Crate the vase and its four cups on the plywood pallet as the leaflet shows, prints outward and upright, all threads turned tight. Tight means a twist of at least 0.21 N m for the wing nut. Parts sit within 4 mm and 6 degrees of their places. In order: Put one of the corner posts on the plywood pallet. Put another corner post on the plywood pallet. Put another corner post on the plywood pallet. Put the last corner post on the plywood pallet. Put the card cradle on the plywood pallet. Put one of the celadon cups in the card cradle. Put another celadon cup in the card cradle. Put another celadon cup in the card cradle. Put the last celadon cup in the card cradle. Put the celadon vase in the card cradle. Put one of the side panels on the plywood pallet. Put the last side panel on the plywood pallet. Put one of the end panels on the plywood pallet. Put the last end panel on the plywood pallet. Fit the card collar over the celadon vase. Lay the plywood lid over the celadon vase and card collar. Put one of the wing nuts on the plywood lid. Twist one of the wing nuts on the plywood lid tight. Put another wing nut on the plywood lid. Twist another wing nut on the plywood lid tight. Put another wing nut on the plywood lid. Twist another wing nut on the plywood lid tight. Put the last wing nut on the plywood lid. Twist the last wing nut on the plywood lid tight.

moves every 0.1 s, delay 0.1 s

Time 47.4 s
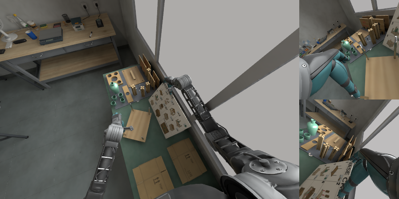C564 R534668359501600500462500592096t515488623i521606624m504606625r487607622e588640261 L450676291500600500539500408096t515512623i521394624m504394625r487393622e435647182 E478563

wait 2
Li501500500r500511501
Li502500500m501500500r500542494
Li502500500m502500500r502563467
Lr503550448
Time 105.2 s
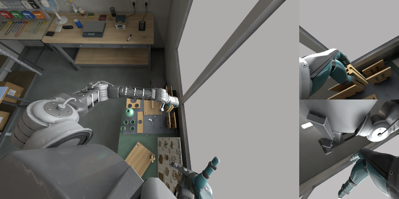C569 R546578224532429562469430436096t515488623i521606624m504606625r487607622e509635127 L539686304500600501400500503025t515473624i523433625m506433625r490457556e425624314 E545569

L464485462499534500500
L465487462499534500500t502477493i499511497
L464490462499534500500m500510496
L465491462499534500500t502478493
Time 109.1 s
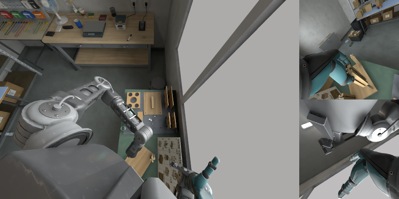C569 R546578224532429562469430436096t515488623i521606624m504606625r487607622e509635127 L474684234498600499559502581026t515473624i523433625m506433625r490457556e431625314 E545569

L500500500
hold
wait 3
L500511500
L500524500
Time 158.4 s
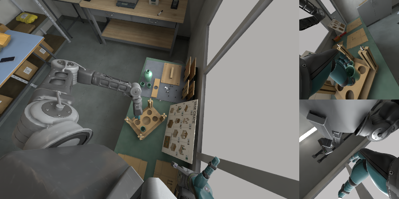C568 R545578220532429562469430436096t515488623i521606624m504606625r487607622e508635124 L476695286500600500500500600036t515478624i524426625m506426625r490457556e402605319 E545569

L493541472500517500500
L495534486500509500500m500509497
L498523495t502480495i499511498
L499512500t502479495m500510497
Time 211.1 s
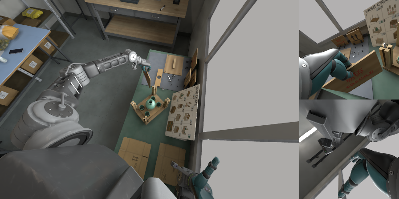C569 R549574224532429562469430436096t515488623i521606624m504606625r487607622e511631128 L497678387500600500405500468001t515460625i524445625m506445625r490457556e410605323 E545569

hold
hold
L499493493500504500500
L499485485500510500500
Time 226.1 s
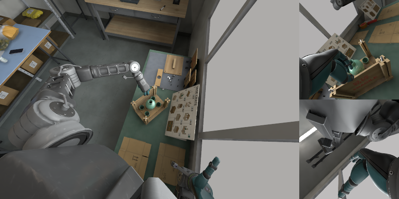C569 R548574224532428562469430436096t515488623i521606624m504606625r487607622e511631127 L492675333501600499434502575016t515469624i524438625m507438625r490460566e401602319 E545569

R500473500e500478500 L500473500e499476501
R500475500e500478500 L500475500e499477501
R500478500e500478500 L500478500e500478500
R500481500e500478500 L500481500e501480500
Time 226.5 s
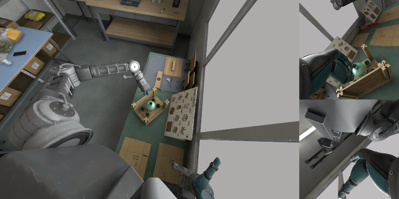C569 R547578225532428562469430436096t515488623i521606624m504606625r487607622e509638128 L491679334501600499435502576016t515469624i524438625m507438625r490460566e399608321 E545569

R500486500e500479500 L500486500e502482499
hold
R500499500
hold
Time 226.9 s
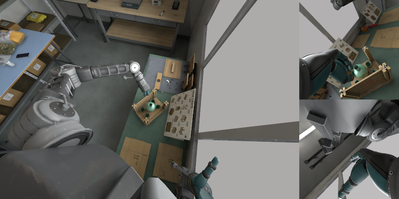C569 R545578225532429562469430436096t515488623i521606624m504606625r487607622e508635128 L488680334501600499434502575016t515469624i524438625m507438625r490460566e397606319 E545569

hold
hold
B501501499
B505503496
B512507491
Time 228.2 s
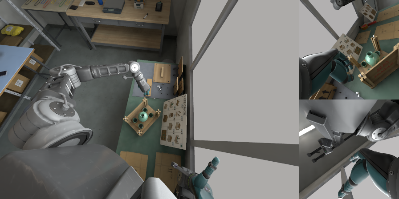C569 R552577226532429562469430436096t515488623i521606624m504606625r487607622e515634129 L496679335501600499435502576016t515469624i524438625m507438625r490460566e405605321 E545569

B555546455
B556548453
B554550453
B551552454
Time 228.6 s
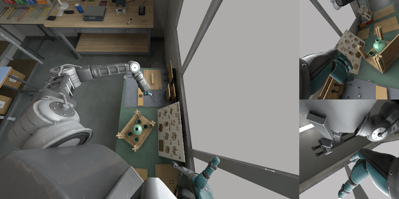C569 R547578230534429561467430437096t515488623i521606624m504606625r487607622e505635138 L495680341501600499437502578016t515469624i524438625m507438625r490460566e405606335 E545569

B548552456
B545551457
B540549460
B534546463
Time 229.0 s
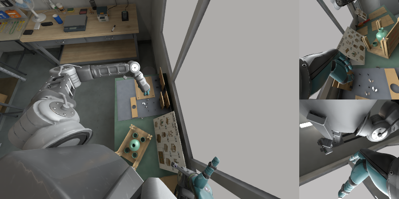C569 R545579226534429561466430437096t515488623i521606624m504606625r487607622e503636133 L493681337501600499437502578016t515469624i524438625m507438625r490460566e403607330 E545569

B530541467
B525536472
B519530477
B514524482
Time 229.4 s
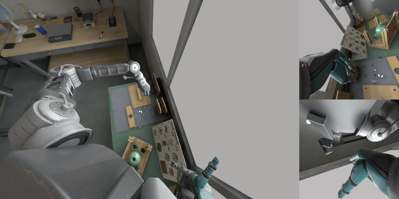C569 R545580226533428562468430436096t515488623i521606624m504606625r487607622e505637131 L490682336501600499436502576016t515469624i524438625m507438625r490460566e399609325 E545569

B510516487
B506509493
hold
hold
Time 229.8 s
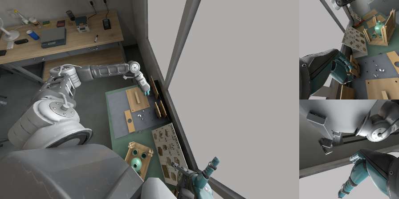C569 R543577226532428562469430436096t515488623i521606624m504606625r487607622e505634129 L486679335501600499435502576016t515469624i524438625m507438625r490460566e395605321 E545569

hold
hold
hold
L504503506500494500500t500503500i500497500m500497500
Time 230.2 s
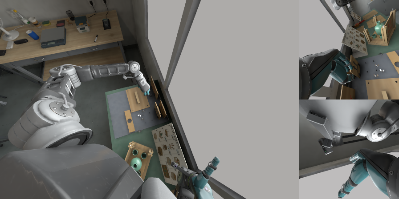C569 R543577225532429562469430436096t515488623i521606624m504606625r487607622e505634128 L486679334501600499435502576016t515469624i524438625m507438625r490460566e395605320 E545569

L508506514500488500500
L513510524500480500500
L518513531500473500500
L520516534500469501500
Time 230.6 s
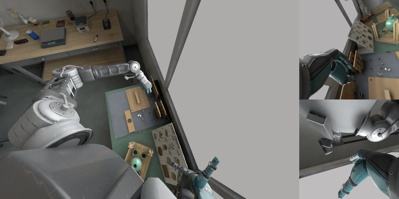C569 R543577225532429562469430436096t515488623i521606624m504606625r487607622e505634128 L491683343501600499417502556022t515471624i524435625m507435625r490460566e398608320 E545569

L521517535500469501500
L520519536500469500500
L520520536501468500500
L520522536501468501500
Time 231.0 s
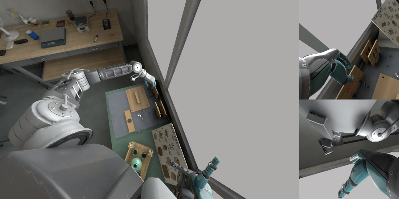C569 R543577225532429562469430436096t515488623i521606624m504606625r487607622e505634128 L498689356501600499402501520022t515471624i524435625m507435625r490460566e403613319 E545569

L521523535501469501500
L520526532500471500500
L516528527501475500500
L510524517501484500500
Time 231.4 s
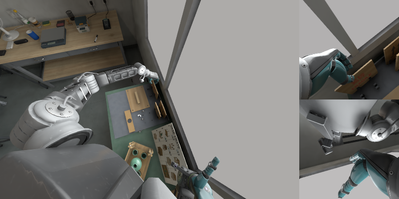C569 R543577225532429562469430436096t515488623i521606624m504606625r487607622e505634128 L507701371500600499403499474022t515471624i524435625m507435625r490460566e416620318 E545569

L505517508501493500500
L501510503
hold
hold
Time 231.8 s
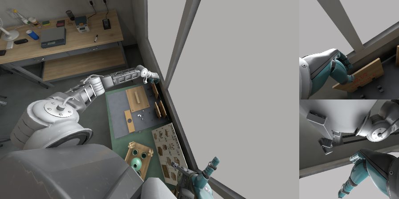C569 R543577225532429562469430436096t515488623i521606624m504606625r487607622e505634128 L508705373500600499405500468022t515471624i524435625m507435625r490460566e420622317 E545569

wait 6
L499500499
hold
hold
hold
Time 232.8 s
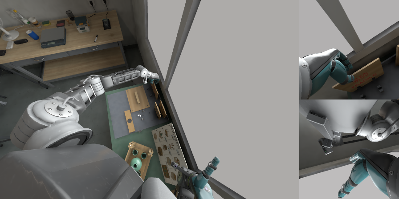C569 R543577225532429562469430436096t515488623i521606624m504606625r487607622e505634128 L508705372500600500405500468022t515471624i524435625m507435625r490460566e419622317 E545569

L501508499
L502516497
L502521496
L501520498
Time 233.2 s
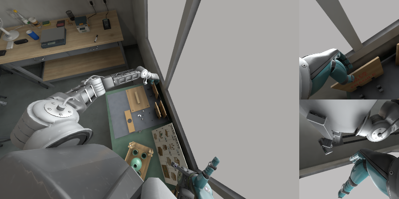C569 R543577225532429562469430436096t515488623i521606624m504606625r487607622e505634128 L509710372500600499405500469022t515471624i524435625m507435625r490460566e422624315 E545569

L501518500
L501515500
L500508500
hold
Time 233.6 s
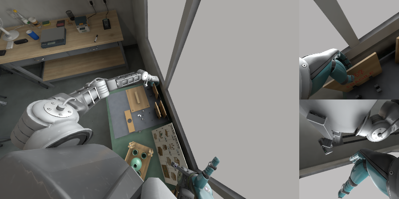C569 R543577225532429562469430436096t515488623i521606624m504606625r487607622e505634128 L509716371500600499405500469022t515471624i524435625m507435625r490460566e426626314 E545569

hold
Lt500495500i500504500m500505500
hold
Lt500495500i500504500m500505500
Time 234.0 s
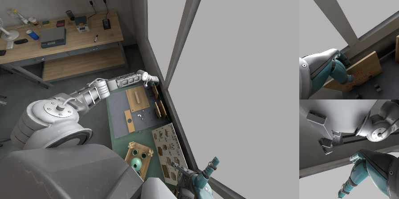C569 R543577225532429562469430436096t515488623i521606624m504606625r487607622e505634128 L509717371500600499405500469015t515468624i524438625m507438625r490460566e426626314 E545569

Lt500496500i500505500m500505500
Lt500496500m500505500
Lt500496500i500505500m500505500
Lt500496500i500505500m500505500
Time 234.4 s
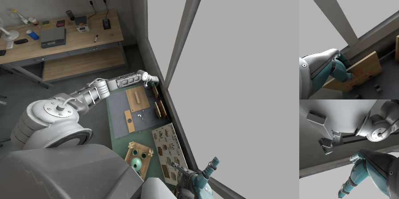C569 R543577225532429562469430436096t515488623i521606624m504606625r487607622e505634128 L509717371500600500405500469006t515464624i524443625m507443625r490460566e426626314 E545569

Lt500499500i500505500m500501500
Li499503500m500501500
L500501500t501492497i499503498m499504498r500500499
Lt502484494i498505497m499507496r500500497
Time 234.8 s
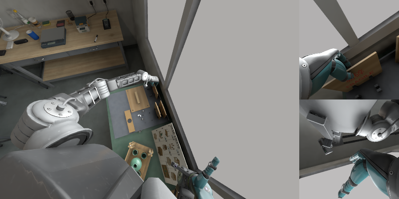C569 R543577225532429562469430436096t515488623i521606624m504606625r487607622e505634128 L509717371500600500405500469004t515464625i524446626m507445626r490460566e426626314 E545569

Lt502480492i498508496m499509495
Lr500500497
Lt502482494r500500497
hold
Lr500500497
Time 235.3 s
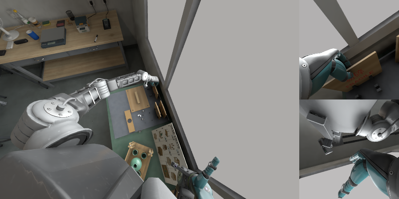C569 R543577225532429562469430436096t515488623i521606624m504606625r487607622e505634128 L509717371500600500405500469001t515462624i524446625m506446625r490460561e426626314 E545569

hold
L500498500t502483493r500499497
L500491500
L500480500
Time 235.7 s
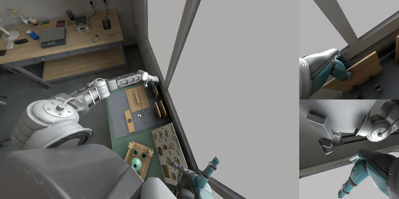C569 R543577225532429562469430436096t515488623i521606624m504606625r487607622e505634128 L509717371500600499405500469001t515461624i524446625m506446625r490459558e426626314 E545569

L500463501r500499498
L500448501e472480513
L500438501
L500435500
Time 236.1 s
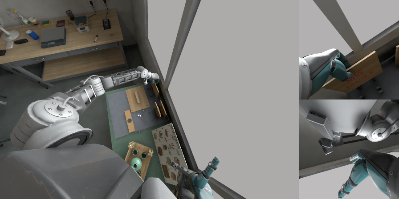C569 R543577225532429562469430436096t515488623i521606624m504606625r487607622e505634128 L509700372500600500405500468001t515461624i524446625m506446625r490458556e415619319 E545569

L500435499
L500435500
L500434501
L500435501
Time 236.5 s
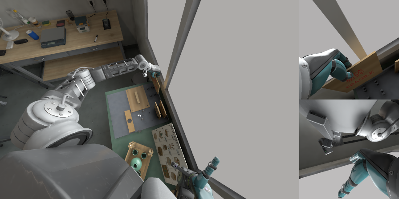C569 R543577225532429562469430436096t515488623i521606624m504606625r487607622e505634128 L509673372500600500405500468001t515461624i524446625m506446625r490458556e407609323 E545569

L500439500
L500445500
L500459500
L500474500
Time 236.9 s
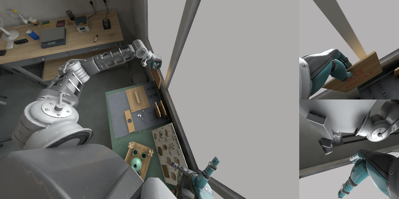C569 R543577225532429562469430436096t515488623i521606624m504606625r487607622e505634128 L509649372500600500405500468001t515461624i524446625m506446625r490458556e405602327 E545569

L500488499
hold
hold
hold
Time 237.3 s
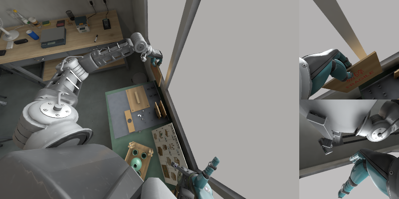C569 R543577225532429562469430436096t515488623i521606624m504606625r487607622e505634128 L509644372500600500405500468001t515461624i524446625m506446625r490458556e405601327 E545569

B498498500
B495491500
B490482501
Lt501483494r500499500 B484472501
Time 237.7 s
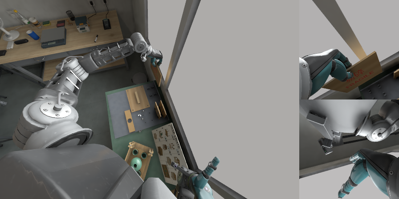C569 R543577224532428562469430436096t515488623i521606624m504606625r487607622e507634125 L509644370500600500405500468001t515461624i524446625m506446625r490458556e406601324 E545569

L500501499 B479463501
B475455501
B471449502
B468445502
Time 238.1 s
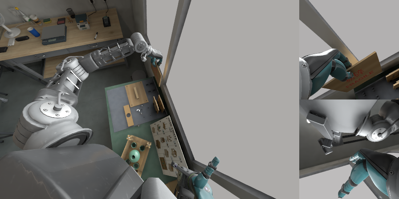C569 R546577219532428562469430435096t515488623i521606624m504606625r487607622e511635119 L512645365500600500405500468001t515462624i524446625m506446625r490457556e408602317 E545569

B466441502
B465439502
B465438502
B465440502
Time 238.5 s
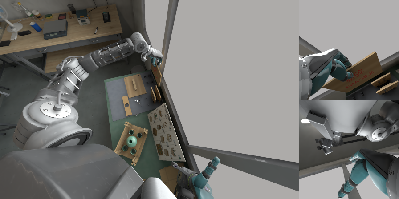C568 R549574218531429562469430435096t515488623i521606624m504606625r487607622e514631118 L515641365500600500405500467001t515462624i524446625m506446625r490457556e412598316 E545569

B467443502
B469447502
B473453502
B477460501
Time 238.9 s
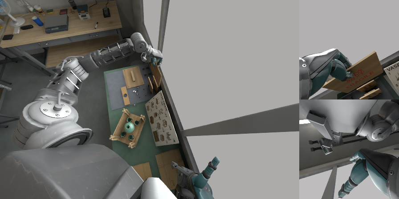C569 R548576219531429563469430435096t515488623i521606624m504606625r487607622e512633119 L513643365500600500405500467001t515462624i524446625m506446625r490457556e410600317 E545569

B481468501
B486477501
B492487501
hold
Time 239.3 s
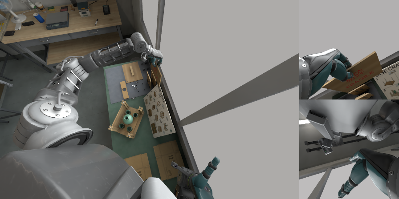C568 R544576224532429562468430436096t515488623i521606624m504606625r487607622e506633127 L511644370500600500405500469001t515462624i524446625m506446625r490457556e406601327 E545569

hold
hold
hold
hold
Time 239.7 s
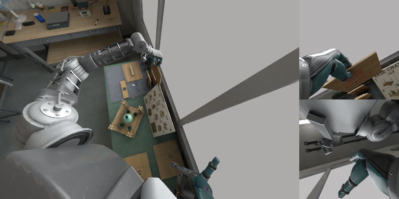C569 R544576224532429562469430436096t515488623i521606624m504606625r487607622e506633127 L510644371500600500405500468001t515462624i524446625m506446625r490457556e405601326 E545569

L498500495500506500500
L495500489500513500500
L491500482500522500500
L489501478500529500500
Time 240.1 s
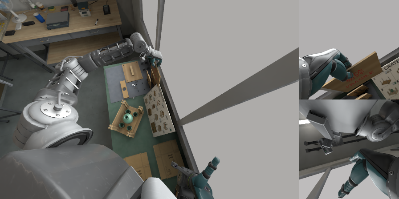C569 R544576224532429562469430436096t515488623i521606624m504606625r487607622e506633127 L508644367500600500402500480001t515462624i524446625m506446625r490457556e403600325 E545569

L488501475500533500500
L488502474500533500500
L488502474500533500500
L487502474500533500500
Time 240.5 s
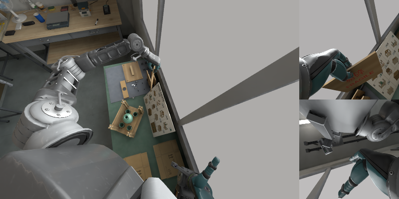C569 R544576224532429562469430436096t515488623i521606624m504606625r487607622e506633127 L504644359500600500402500520001t515462624i524446625m506446625r490457556e402599325 E545569

L488502473499534500500
L488502473499534501500
L488502473500533501500
L488502473500533500500
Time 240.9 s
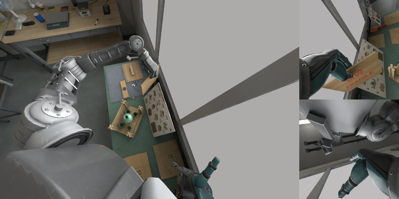C569 R544576224532429562469430436096t515488623i521606624m504606625r487607622e506633127 L499645348500600500422500562001t515462624i524446625m506446625r490457556e403600325 E545569

L487503473500534500500t500483493
L488503474500534501500
L488503474500533501500
L488502473500533501500
